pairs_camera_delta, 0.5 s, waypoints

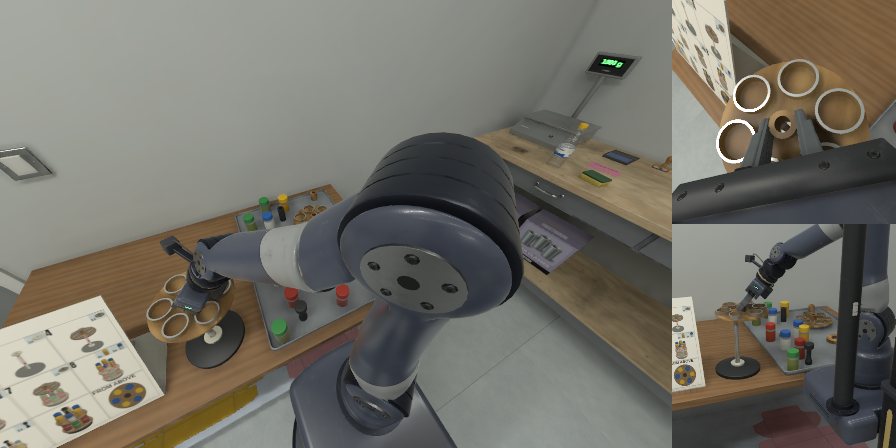R -330 162 507, -64 49 59, 10 -71 69, 28. Base. Camera 708, 0 -70 -71

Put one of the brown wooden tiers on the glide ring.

position x=-19 y=+25 z=+4 rotation rx=-0.1 ry=-1.2 rz=-0.8 grip=-10
